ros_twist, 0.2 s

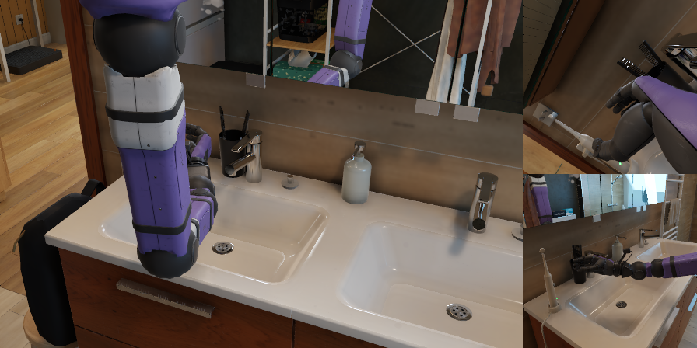R -277 506 1014, -94 34 10, 34 94 6, 54, tips 15 13 122, 21 82 123, 4 82 123, -13 83 120, -27 84 106. Base. Camera 437 -610 1626, -35 80 -49, 92 40 1

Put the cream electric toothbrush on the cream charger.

finished: true
